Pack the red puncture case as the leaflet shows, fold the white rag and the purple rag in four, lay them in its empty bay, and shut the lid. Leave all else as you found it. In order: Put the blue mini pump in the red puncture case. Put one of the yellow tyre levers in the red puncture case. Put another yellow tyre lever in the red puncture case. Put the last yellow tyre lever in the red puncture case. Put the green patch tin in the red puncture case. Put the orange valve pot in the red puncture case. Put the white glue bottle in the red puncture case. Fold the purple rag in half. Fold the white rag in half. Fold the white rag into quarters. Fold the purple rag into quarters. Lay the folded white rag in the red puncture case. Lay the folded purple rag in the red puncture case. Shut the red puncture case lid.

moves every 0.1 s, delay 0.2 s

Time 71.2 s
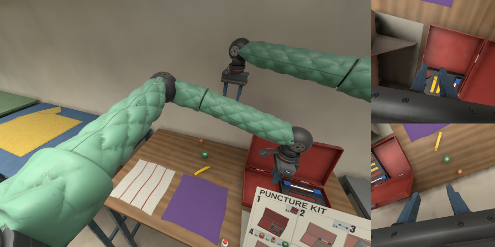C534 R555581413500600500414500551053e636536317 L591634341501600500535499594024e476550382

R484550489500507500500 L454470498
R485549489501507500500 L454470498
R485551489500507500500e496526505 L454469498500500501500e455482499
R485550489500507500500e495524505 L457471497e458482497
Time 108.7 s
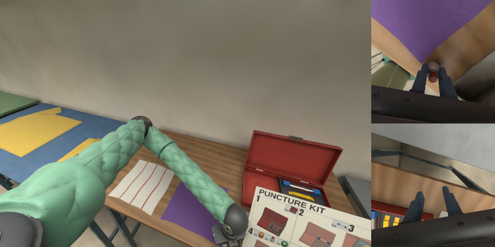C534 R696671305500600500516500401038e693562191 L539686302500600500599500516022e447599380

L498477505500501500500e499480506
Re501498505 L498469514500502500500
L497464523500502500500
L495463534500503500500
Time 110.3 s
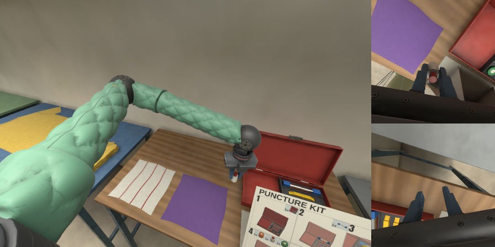C534 R696670305500600500516500401038e693561191 L555634344499600500600501496022e437555386

L550479493501504499500
L550481493501504500500
L550481493500504500500e550493492
L551485492500504499500e552494489
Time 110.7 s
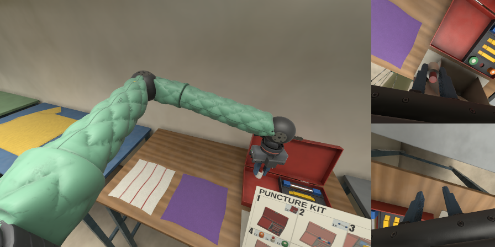C534 R696670305500600500516500401038e693561191 L578625341500600500599500490022e459551385

L552490491500504499500e552497487
L552501489500505499500
L549513488501505499500
L543527487501505499500
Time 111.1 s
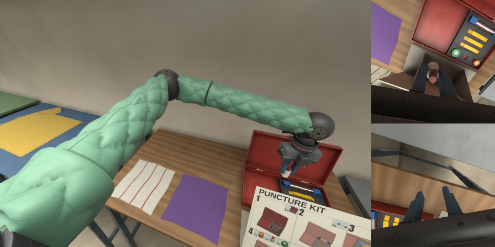C534 R696670305500600500516500401038e692561191 L601620338499600500599501484022e481548381

L537537487500505499500e540523484
L530543488500504499500
L527547488501504499500
L526548488501504499500
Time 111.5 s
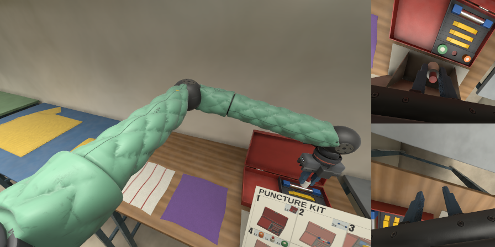C534 R696670305500600500516500401038e692561191 L619632333499600499597501476022e500555374

L525548488500504499500e530531481
L524548488500504499500e528528480
L524547488501504499500
L523546488501504499500
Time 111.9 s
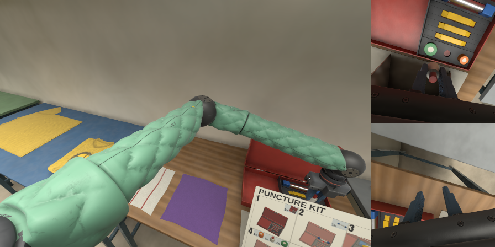C534 R696670305500600500516500401038e692562191 L631653328499600499596500470022e513569367

L520541490500503499500
L512534494500502499500
L505525497e511514489
L501513498e508507493
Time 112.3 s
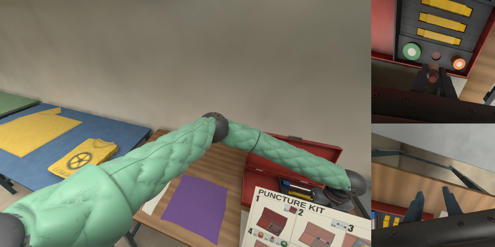C534 R696671305500600500516500401038e692561191 L641672323500600499594500466022e524581358

L499504499
hold
hold
L500509503
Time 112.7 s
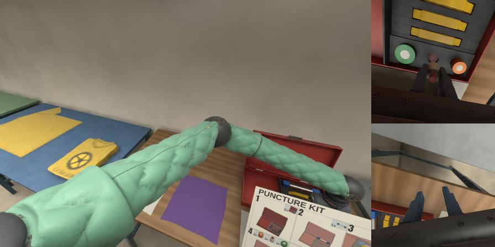C534 R696670305500600500516500401038e692561191 L642676323500600500594500465022e526584356

L501518506501500501500
L500518504
L499513501
L499511500
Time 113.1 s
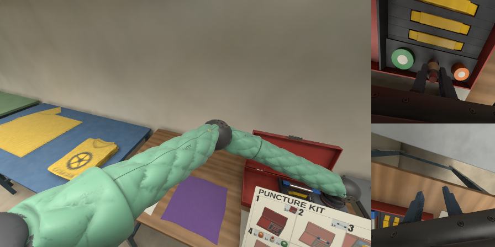C534 R696671305500600500516500401038e692561191 L643681324499600500594501465022e527587354

L499509499
L499505499
hold
hold
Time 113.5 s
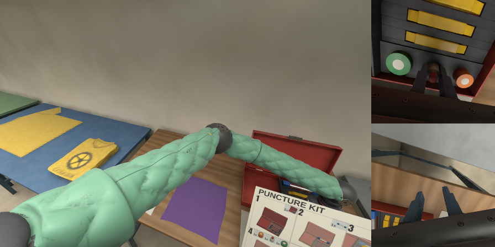C534 R696670305500600500516500401038e692561191 L643685325499600501594501465022e527590353

L499501500500501499510
L499501500500500499508
L498500500500500500500
hold
L499499499
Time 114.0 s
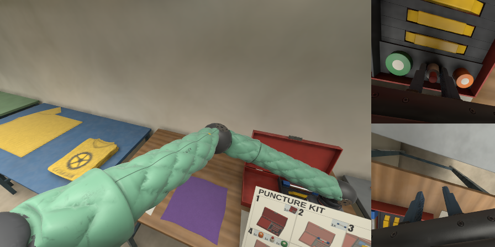C534 R696671305500600500516500401038e692561191 L643686325500600500594500465030e527590353

hold
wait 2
L499490500
L498479500e501487503
L496471501e499482506
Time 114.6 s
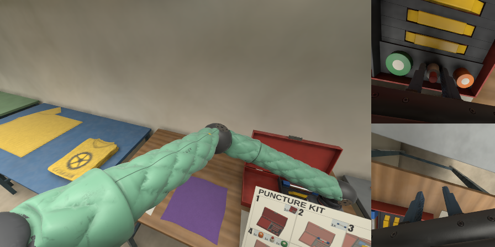C534 R696671305500600500516500401038e692561191 L643686325500600500594501465030e527590353

R497499500 L490469502e493482510
R487500504500498500500 L474477509e478487519
R476500509500496500500 L458487516500500500503e466490526
R466500512500494500500 L451494519e461491527
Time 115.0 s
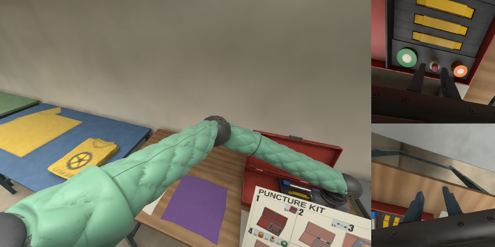C534 R695670305500600500516500401038e692561191 L641674325500600501593500464030e525583357

R459501514500493500500 L450495520e458492526
R454501516500493500500 L450495519e457494524
R450501518500492500503 L449496519e456495522
R449501518500491500500 L450495518e458493519
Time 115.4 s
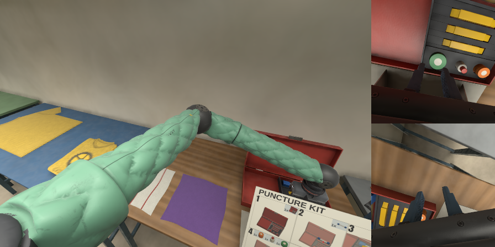C534 R682671310500600500524500403038e693561197 L622670333500600501593500464033e508577369

R448501519500491500500 L449495520499500500503e456492518
R449501519500491500500 L450495519e455493516
R448501519500491500500 L449496518e454494514
R448501518500491500500 L449496516500501501500e454493512
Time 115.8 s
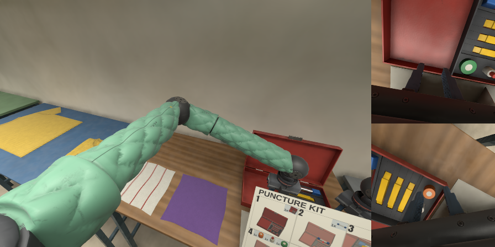C534 R661672318500600500536500407041e694561210 L601668341500600500593500464036e487573378

R449501518500492500500 L448497514500501501503e453494510
R449501518501492501500 L448499511e453494508
R449501518501491501503 L447501508e452496506
R449501518500491500500 L447504502e453498504
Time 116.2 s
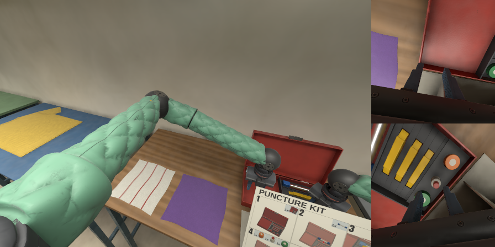C534 R639672326500600499548499412041e692561228 L579666348500600500593500464039e466570384

R449501518500492500500 L448506497500500500503e454499502
R448501519500492500500 L447507494e454500500
R449501518500491500500 L448509490e458502498
R449502518500491500500 L449510486e458502497
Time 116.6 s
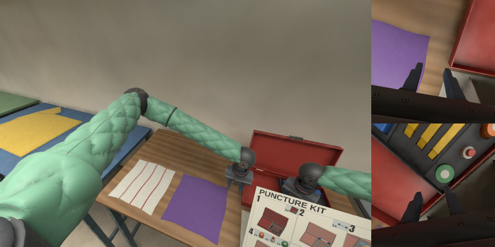C534 R617672335500600500559500420044e688562247 L556667350500600500593500464042e445568386

R449501518500491500500 L450510483
R448501519500491500500 L451510479
R449502519500492500500 L452510475499501500504
R449501518501492500500 L456507471
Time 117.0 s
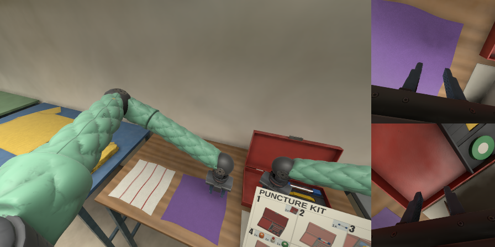C534 R595673343500600500570500428044e680564268 L535671344500600501593500464042e426569384

R449501518501491500503 L459505468500500501505
R449501518500491501500e467507544 L464503466
R450501518500492501500e465504543 L470503468
R450502519500492500500 L478502473
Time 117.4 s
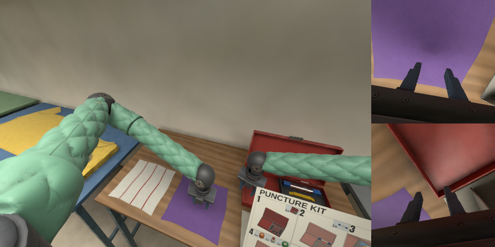C534 R573674351501600500578499438044e668568287 L516675332500600500593500463047e410572380

R449502519501491500500 L485501480
R451501518501491500500 L493500490
R451501517500491500500e461505534
R455501516500492500500e463504530
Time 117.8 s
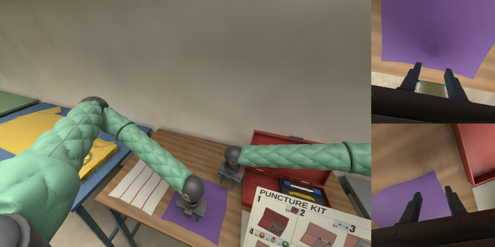C534 R551674360500600500586500449047e653570305 L506675321500600500593500463047e405575378

R461501514501494500500e468504524
R469501510501495501500
R476500508500496501500
R487501504500498500500
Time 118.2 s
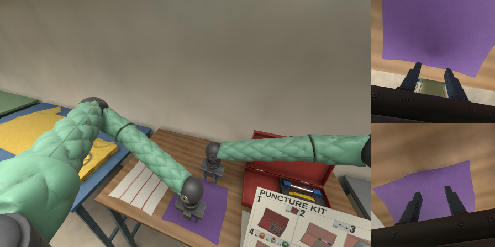C534 R532675367501600500591499459047e637572318 L505675320500600500593500463047e405575378

hold
hold
hold
hold
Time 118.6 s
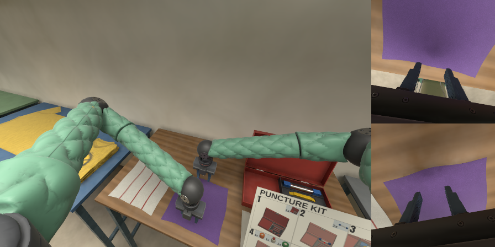C534 R525675369500600500593499463047e631573322 L505675320500600500593500463047e405575378

hold
R501500499 L501500498
R503500498
hold
L501501498
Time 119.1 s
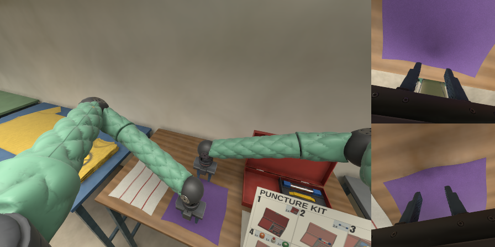C534 R525675369500600500593500462047e631573322 L506675320500600500593500463047e405575378

hold
hold
R501510499500501500500 L501509501500502500500
R502520500500502500500 L502519502500503500500e505506501
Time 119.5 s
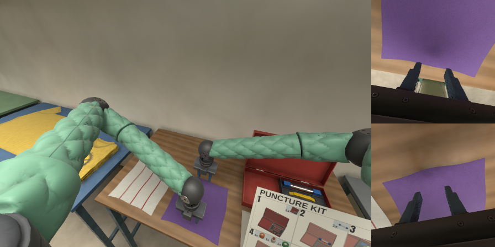C534 R525675369500600500593500462047e632573321 L506675320500600500593500463047e405575378

R503528500501503500500 L503527502500504500500
R504530501501504501500 L503530502500505499500
R503527499 L502526501
R502518500501502500496e495510501 L501518500500501500495
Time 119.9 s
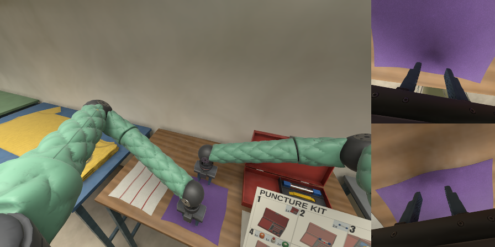C534 R526684369500600500591500459047e631578321 L506684321500600500591500458047e407578379

R500509498 L500510499
R500503498500499500488 L500504499501500500488
L500503499501499500500
R501503499500499500490 L500503499500499500490
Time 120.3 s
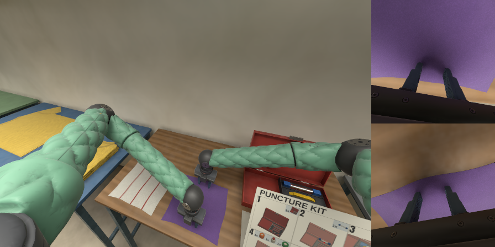C534 R527691370500600500590500457037e630583321 L507690322500600500590500457036e409583378

R501503499500499500490 L500503499500499500490
R501503499500499500493 L500503499500499500492
L500503499500499500500
R501503499500499500492 L500503499500499500492
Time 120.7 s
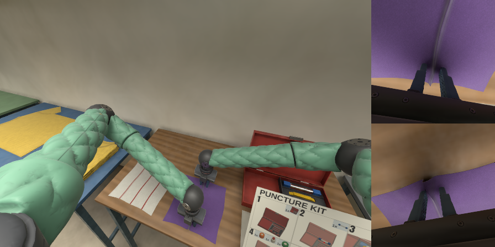C534 R527691370500600500591500459019e630583321 L507690322500600500591500458019e409583378

L500503499500499500500
R501503499500499500496 L500503499500499500496
hold
R500503499500499500500 L500503499500499500500
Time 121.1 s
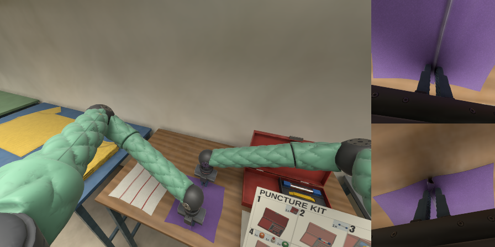C534 R527690370500600500591500460008e630583321 L507690322500600500591500459006e408583378

hold
R501503499500499500500 L500503499501499500500
hold
L500502499500499500500
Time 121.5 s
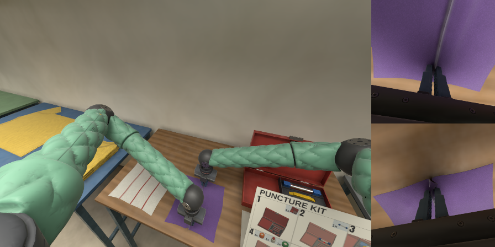C534 R527690370500600500592500461008e630583321 L507690322500600500592500460006e408583378

R501499499 L500499499
R501496498 L500495499
R500497498 L501495498500499500495
R500498499500499500495
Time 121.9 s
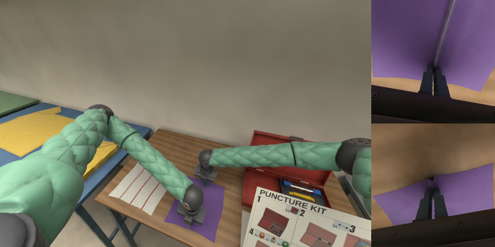C534 R527690370500600500592500461006e630582321 L507690322500600500592500461005e408583378

hold
hold
hold
hold
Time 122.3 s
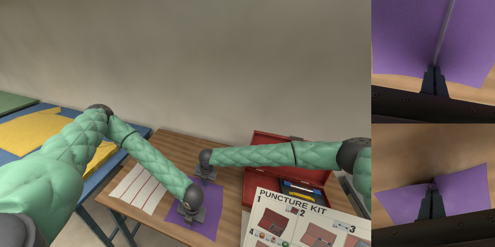C534 R527689369500600500592500462002e630582321 L507689321500600500592500462002e408583378

hold
R503489497 L503489498
R506476496 L506476497
R510463495 L510464496
R511455494e517471493 L512456495
R513448494e517467492 L513449495e511467507
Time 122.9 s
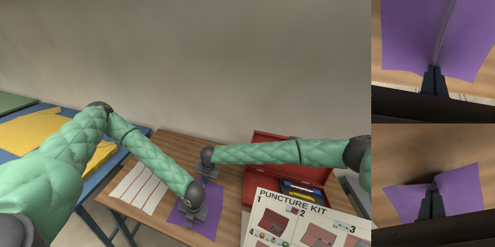C534 R529682369500600500592500462002e632579320 L508682321500600500592500462002e408580378

R510450495e515470492 L510451496
R498468500499501500500e500483501 L498469501
R483486506 L484488507
R474506509 L474507511
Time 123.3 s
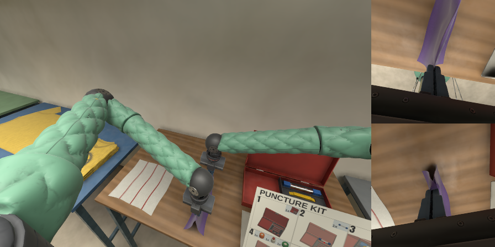C534 R532661367500600501592500462002e639565317 L513661320500600500592500461002e412568381

R471517511 L471518511
R471524511 L471524511
R473524511e470518516 L473524510
R474525510e472516514 L474525510
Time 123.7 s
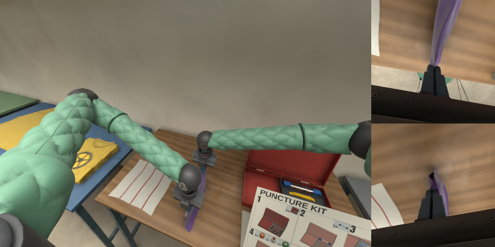C534 R522664371500600499592499461002e631567322 L502664324500600499592500461002e399566377

R475525509 L475525510
R478524509 L477524509
R479524508 L479524507
R480523507 L481523507e475517484
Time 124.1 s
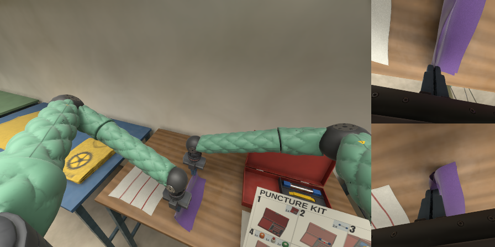C534 R510675376500600499592500461002e619574328 L490675329500600500592500462002e385569371

R482523506 L482523507e474519483
R484520506 L483521506
R487516505 L487517505
R493509502 L493509502
